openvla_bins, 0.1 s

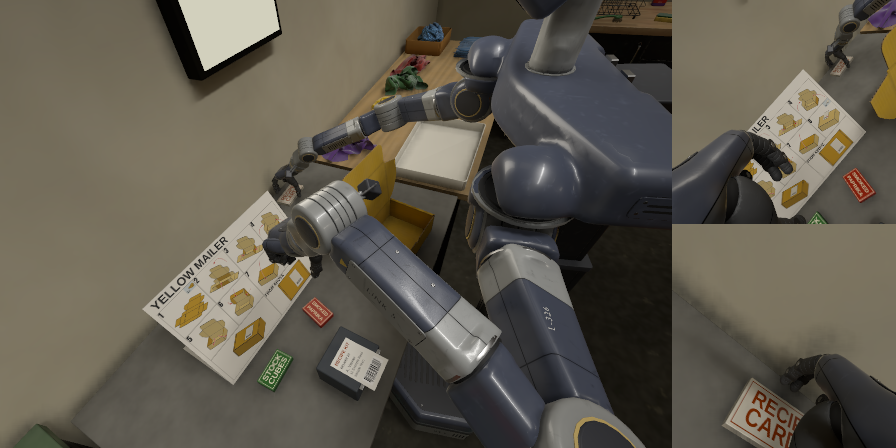R -191 -128 1251, 8 69 72, -91 -24 33, 82, tips 15 -1 124, 24 95 125, 6 96 125, -10 40 66, -22 39 60. L -59 71 579, 8 69 72, 69 49 -54, 43, tips 15 -18 125, 23 -76 126, 6 -76 125, -10 -40 67, -22 -40 59. Base. Camera 834, -8 -68 -72

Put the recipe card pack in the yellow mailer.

129 130 130 128 128 128 217 128 128 128 128 128 128 128 128 128 128 128 128 128 128 128 128 128 128 128 128 128 117 128 128 128 128 128 128 128 128 128 128 128 128 128 128 128 128 128 128
